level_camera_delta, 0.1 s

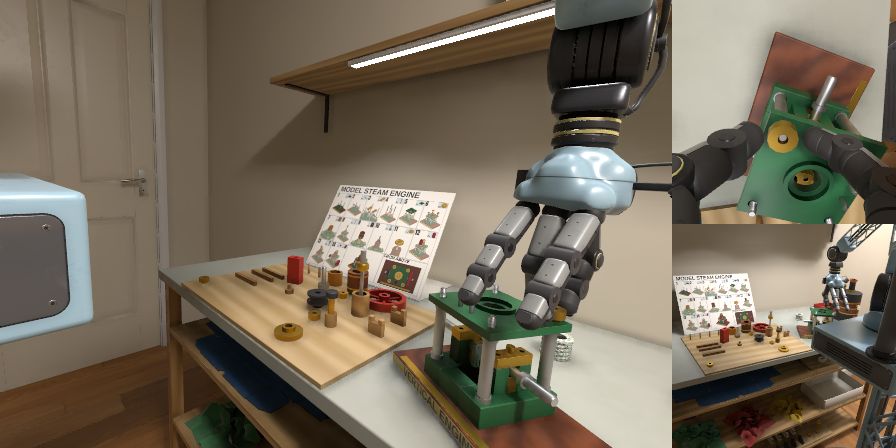R 266 133 368, -4 100 -2, -84 -4 -54, 30, tips 0 -28 176, 30 125 156, 0 25 178, -30 125 156. Camera 1096, 1 15 99, 100 -5 0

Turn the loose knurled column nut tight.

R500500500500500500475t500506500i500501499m500481495r500500500
